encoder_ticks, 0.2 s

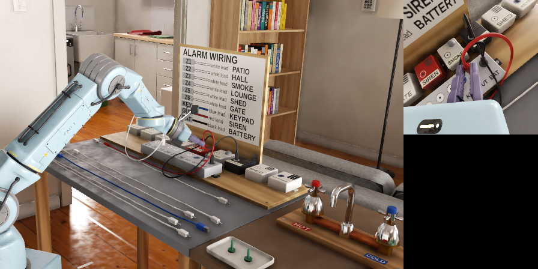R joints 40 42 30 91 -119 58 -81, 664 -339 889, 43 -76 -50, -87 -49 0, 11. Torso joints 356. Base. Camera -758 -726 1344, 93 25 -28, 27 -96 4
2498,2524,2394,3085,689,2711,1121,11,356,0,0,2048

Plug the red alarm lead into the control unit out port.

2493,2551,2378,3083,656,2702,1156,0,356,0,0,2048
